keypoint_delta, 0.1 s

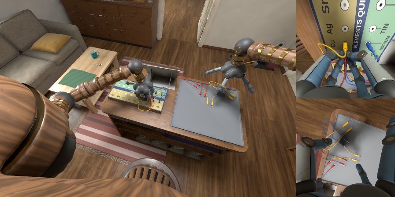R 536 649 558, 21 98 0, -68 15 -72, 118, tips 0 -69 179, 146 0 158, 0 69 179, -146 0 158. L -6 748 501, 22 97 -7, -44 17 88, 5, tips 0 11 178, 13 -1 178, 1 -13 178, -12 1 178. Base. Camera 809, 0 83 55, 100 0 0

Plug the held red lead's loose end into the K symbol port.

R505501509484503488512497517t500512500i501500500m500488500r500500500 L501499499503499496498500504t500507498i501501495m499499495r498499495 B500500500
